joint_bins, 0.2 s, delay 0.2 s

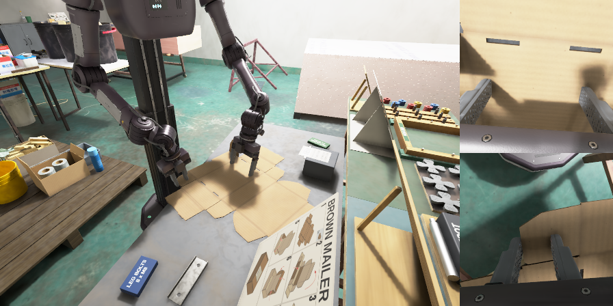R joints -13 11 -9 83 -39 -61 50, 328 -159 13, 1 17 -99, 5 98 17, 32. L joints 20 11 -36 55 -49 -46 -18, 438 66 17, -1 -22 -97, 100 -4 0, 100. Torso joints 939. Base. Camera 951 -504 605, -59 58 -56, 70 71 0

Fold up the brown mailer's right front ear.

124 123 140 136 113 125 132 68 128 128 128 128 128 128 128 233 128 128 128 128
